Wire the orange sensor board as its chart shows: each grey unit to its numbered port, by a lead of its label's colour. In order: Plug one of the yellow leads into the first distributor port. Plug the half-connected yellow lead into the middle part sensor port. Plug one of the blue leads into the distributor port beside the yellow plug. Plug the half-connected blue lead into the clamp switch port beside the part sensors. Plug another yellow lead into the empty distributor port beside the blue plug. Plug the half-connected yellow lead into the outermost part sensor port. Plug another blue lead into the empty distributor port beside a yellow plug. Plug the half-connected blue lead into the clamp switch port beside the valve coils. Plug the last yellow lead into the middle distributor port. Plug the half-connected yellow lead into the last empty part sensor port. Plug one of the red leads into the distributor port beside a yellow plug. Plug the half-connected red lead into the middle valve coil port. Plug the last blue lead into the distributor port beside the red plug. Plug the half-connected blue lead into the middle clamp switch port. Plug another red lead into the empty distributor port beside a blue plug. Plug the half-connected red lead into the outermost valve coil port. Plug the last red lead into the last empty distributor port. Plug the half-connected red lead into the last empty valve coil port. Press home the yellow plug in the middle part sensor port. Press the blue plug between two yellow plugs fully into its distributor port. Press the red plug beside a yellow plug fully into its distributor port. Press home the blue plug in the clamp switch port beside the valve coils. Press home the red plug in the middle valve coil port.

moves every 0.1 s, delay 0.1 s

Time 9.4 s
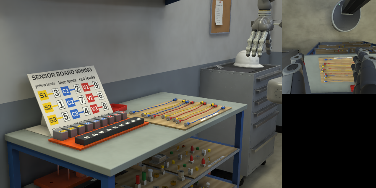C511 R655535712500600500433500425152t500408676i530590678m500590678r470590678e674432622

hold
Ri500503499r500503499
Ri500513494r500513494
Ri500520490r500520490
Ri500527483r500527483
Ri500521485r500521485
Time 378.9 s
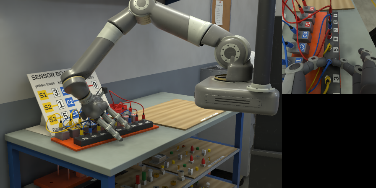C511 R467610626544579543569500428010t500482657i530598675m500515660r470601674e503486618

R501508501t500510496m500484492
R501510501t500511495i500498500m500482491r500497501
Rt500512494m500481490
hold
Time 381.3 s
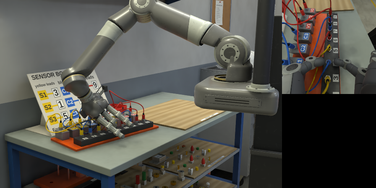C511 R468607626544579543569500428025t500475658i530625657m500523660r470622659e504485618

R504474504r500504496
R511480510
R518487516e514484511
R523493521e515487515
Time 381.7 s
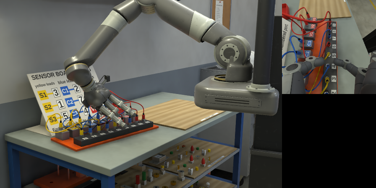C511 R471597629544579543570501428025t500475658i530625657m500523660r470622659e509476618

R523500521
R520506519
R514508514
R508508509
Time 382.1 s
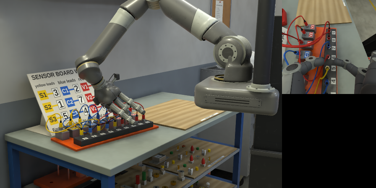C511 R480598638544579543569500428025t500475658i530625657m500523660r470622659e515471624

R505506504
R503505502
hold
hold
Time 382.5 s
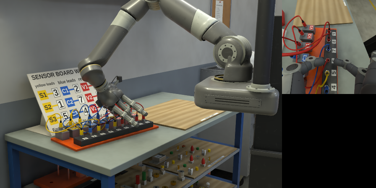C511 R482601640544579543569500428025t500475658i530625657m500523660r470622659e515472626

R500500500
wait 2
R501506501
R502512502
R502516503
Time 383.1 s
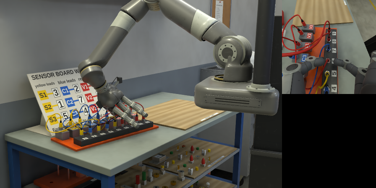C511 R482603640544579543569500428025t500475658i530625657m500523660r470622659e515473626

R501516503
R501514502
R501510502
R501506501
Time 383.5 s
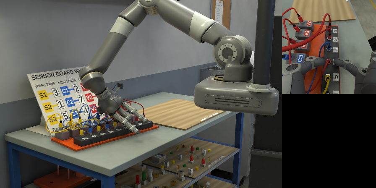C511 R483609641544579543569500428025t500475658i530625657m500523660r470622659e512477627

hold
hold
hold
Rt500505500m500496500r500502498
hold
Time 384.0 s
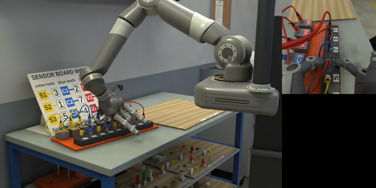C511 R483610641544579543569500428025t500475658i530625657m500523660r470622659e512478628

Rm500496500
Rt500503500m500496500
Rt500503500m500496500
Rt500499500m500496500
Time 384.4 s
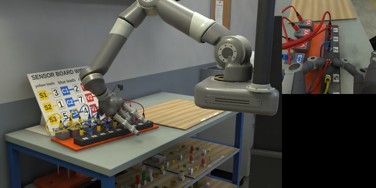C511 R483610641544579543569500428015t500480658i530625657m500518660r470621660e512478628

Rt500498500m500496501
Rm500495501
Rt500505498i500497502m500494497r500502498
R500500501t500511495i500493506m500488492r500499501
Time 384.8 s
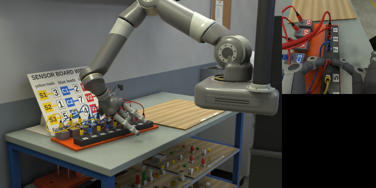C511 R483610641544579543569500428012t500479658i530625657m500514661r470621660e512478628

Rt500515493i500493506m500482488r500495504
Rt500513494i500492506m500482489r500493505
Ri500492506r500492506
Ri500492506m500481489r500492505
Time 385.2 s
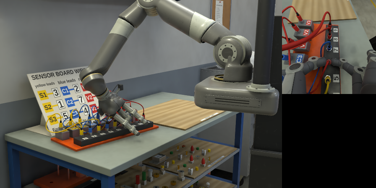C511 R483610642544579543569500428009t500482658i530616664m500514660r470614666e512478628

Ri500492505r500492505
Rt500512493i500492505r500493504
Ri500492505r500492504
Ri500492505r500493504
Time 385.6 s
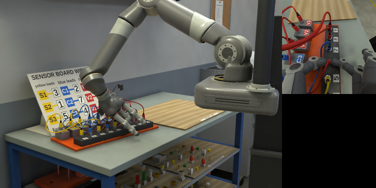C511 R483610642544579543569500428009t500482658i530606671m500514660r470605671e512478628

R500501500i500493504r500493503
R500502500i500496502r500494503
R500504500
R500506500
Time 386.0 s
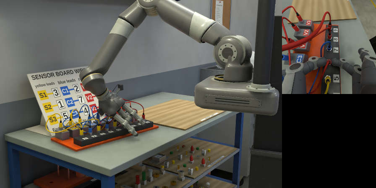C511 R483610642544579543569500428009t500482658i530598675m500514660r470596676e512478628

R500508500i500498500
R500509500
R500510500t500512494i500497501r500499500
R500510500
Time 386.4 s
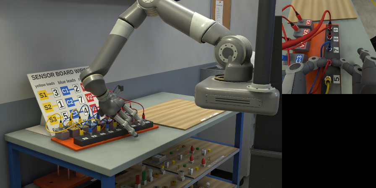C511 R483611642544579543569501428008t500483657i530596675m500514660r470595676e512479628

hold
hold
R500507500
R500504501e500504504
R500502501
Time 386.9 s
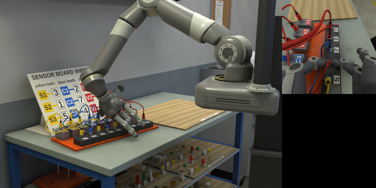C511 R483611642544579543569501428008t500483657i530595676m500514659r470594676e512479628

R500500501
R500500500
R500500500
hold
hold
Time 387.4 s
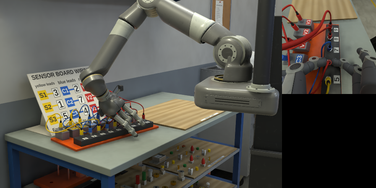C511 R483611642544579543569500428008t500483657i530595676m500514660r470594676e512479629

Rt500509495i500503499m500483490r500503499
Rt500503498i500514493m500492495r500514493
Rt500495501i500521487m500504499r500523486
Rt500492501i500522486m500508500r500522486
Rt500492501i500516489m500509500r500516489
Ri500510492m500506501r500509492
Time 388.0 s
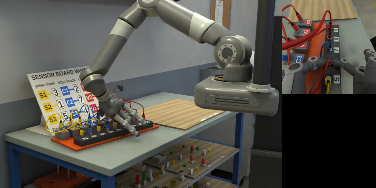C511 R483611642544579543569500428015t500480657i530615665m500518659r470615664e512479629

Rt500498500m500502500
Rr500504496
R500495500r500503497
R500487499r500503497
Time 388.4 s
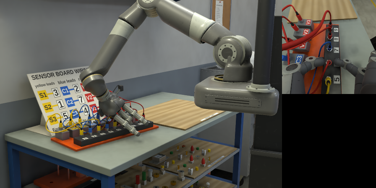C511 R483611642544579543569500428025t500475657i530624657m500523660r470620661e512479629

R500478497
R499472495r500503497
R494471489r500506495
R488476478
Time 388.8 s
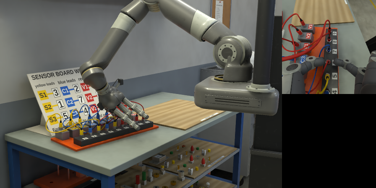C511 R483602641544579543569501428025t500475658i530625657m500523660r470618662e515473627

R484479469r500505496
R484478464500501499500r500503497e496495483
R490472463499503500500e500491485
R497466466499504501500e507484486
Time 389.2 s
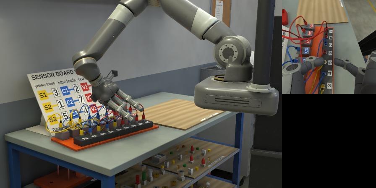C511 R477592628544579542569500428025t500475658i530625657m500523660r470624658e515469620

R502461467499505501500
R506459469499505501500
R507461472499505501500
R507465476499505501500
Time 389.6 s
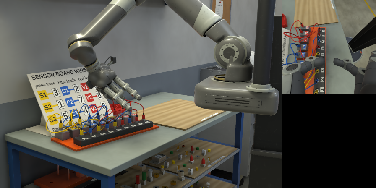C511 R477575614545581538564501423025t500475658i530625657m500523660r470625657e520460614

R505473481499505500500
R502483488499503500500
R501491494
R501495497500501499500
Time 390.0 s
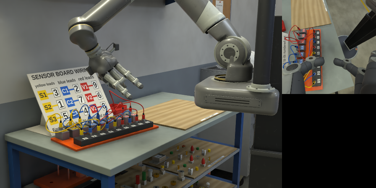C511 R479563605545582534560501420025t500475658i530625657m500523660r470625657e526453610

R501498498
hold
R500500500
hold
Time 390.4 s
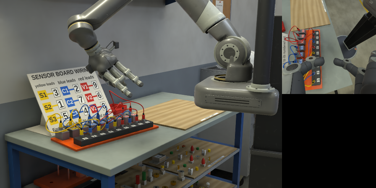C511 R479562604546582534559500419025t500475658i530625657m500523660r470625657e526453609

hold
hold
R498499504498508502500
R495499508497516505500
R492500514497525507500
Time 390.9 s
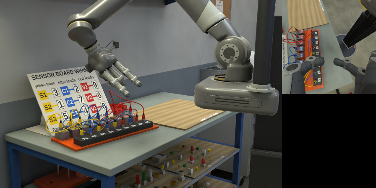C511 R479561605547583529552500415025t500475658i530625657m500523660r470625657e526453610

R490500517496532509500e510501525
R488500520497537511500e515499527
R488500523498540513500
R487501524500541513500
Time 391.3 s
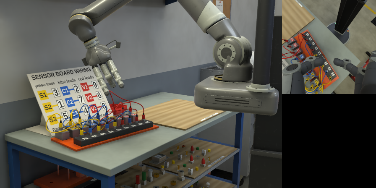C511 R474562612542590503505501400025t500475658i530625657m500523660r470625657e530453619

R486502525502541513500
R486503526504540513500
R486504527506540512500
R485504528508541511500
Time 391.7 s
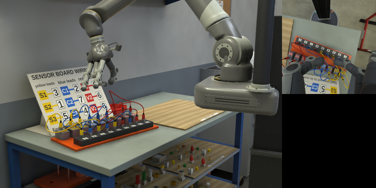C511 R467563622521597487446501416025t500475658i530625657m500523660r470625657e538450625

R484505528509540510500
R484506529511540509500
R485506530513540507500
R485506530513540504500
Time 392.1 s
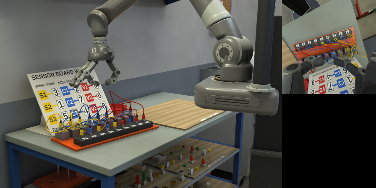C511 R460566636503600495407501464025t500475658i530625657m500523660r470625657e542447623

R485507529513540502500
R486508529514540500500
R488509528514540498500
R491510526514540496500
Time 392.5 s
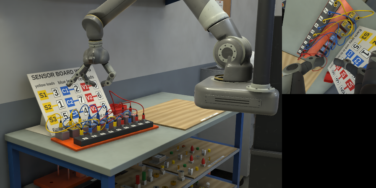C511 R454569649505599513403501525025t500475658i530625657m500523660r470625657e534449617

R495513524513540494500
R500516522512540492500e464534498
R506519520510539490500
R510524517508534491500
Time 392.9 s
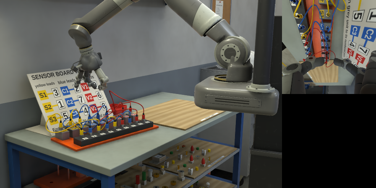C511 R454575659526594521436501577025t500475658i530625657m500523660r470625657e519461615

R512528512505527492500
R512529506503518495500
R511528503502510497500
R511526501501505499500
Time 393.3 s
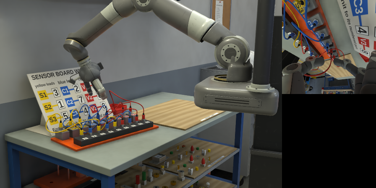C511 R459587664542589514468500595025t500475658i530625657m500523660r470625657e509476618

R510525500500502500500
R507519499500501500500
R505512499
R503507500
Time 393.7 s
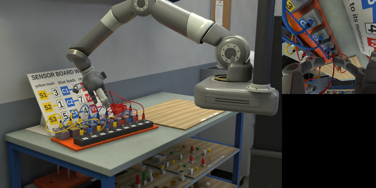C511 R462596664544589513472500596025t500475658i530625657m500523660r470625657e507480619

R502505500500501501500
hold
hold
R500500500
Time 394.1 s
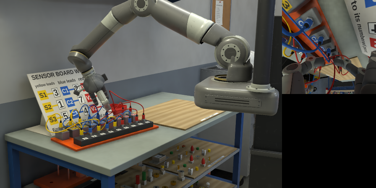C511 R463598664543589513473500596025t500475658i530625657m500523660r470625657e507481620

hold
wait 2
R500505500
R500512500
R500516500
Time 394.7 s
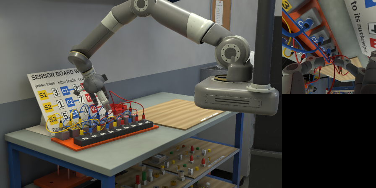C511 R463599664543589513473499596025t500475658i530625657m500523660r470625657e506481620

R499516501
R500514500
R501511499
R501506499
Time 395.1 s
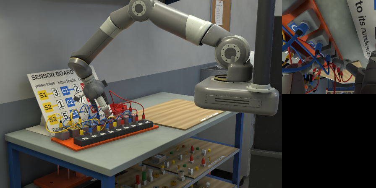C511 R463606664543589513473500596025t500475658i530625657m500523660r470625657e504486621

hold
hold
hold
Rt500505500m500495500
hold
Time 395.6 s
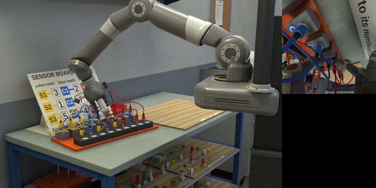C511 R463608664543589513473500596024t500475658i530625657m500523660r470625657e504486621

hold
Rt500503500m500495500
Rt500503500
Rt500503500m500495500
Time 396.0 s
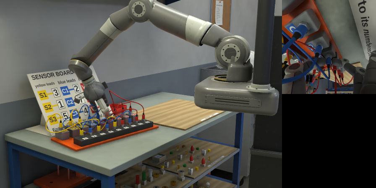C511 R463608664543589513473500596013t500480658i530625657m500517660r470625657e504486621

Rt500499500m500495500
Rt500503498i500499501m500494497r500497502
R500501500t500508495i500495504m500487492r500493506
R500501500t500513493i500491507m500481488r500493506
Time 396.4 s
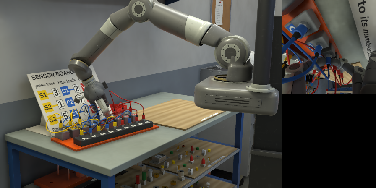C511 R463608664543589513473499596011t500480658i530624658m500514660r470623658e504486621

Ri500492506r500492506
Ri500492506m500481489r500492506
Ri500492505r500492506
Ri500492505r500492505
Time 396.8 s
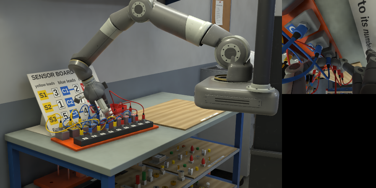C511 R463608664543589513473500596010t500481658i530614666m500514660r470613666e504486621

Ri500492505r500492505
Ri500492505r500492505
Ri500492505r500492505
R500503501i500491504r500492504
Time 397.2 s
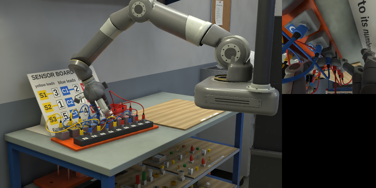C511 R463608664543589513473500596010t500481658i530604672m500514660r470604672e504486621

R500504501
R501506500i500495502r500496501
R501508500r500497501
R501509500
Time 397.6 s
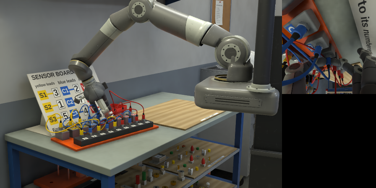C511 R463608664543589513473499596010t500481658i530595676m500514660r470596675e504487621

R501509500
R501510500
hold
hold
R500506501
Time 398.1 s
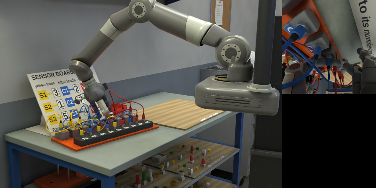C511 R463609664543590513473499596010t500481657i530595676m500514659r470595676e504487621

R500504501
R500502500
R500499500
hold
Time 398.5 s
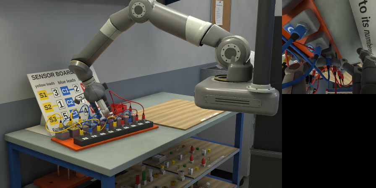C511 R463609664543589513473499596010t500481657i530595676m500514660r470595676e504487621

hold
hold
Rt500508495i500508496m500487492r500508496
Rt500500499i500517491m500499498r500517491
Rt500494501i500523487m500507500r500522487
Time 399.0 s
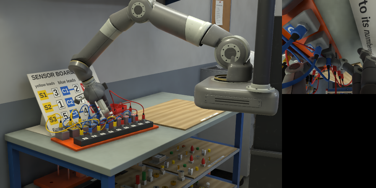C511 R463609664543589513473499596010t500481658i530599674m500514660r470599674e504487621

Rt500494501i500517489m500509500r500516489
Rt500494501i500514489m500509501r500514489
Rt500496500m500504500
Rt500497500m500501500
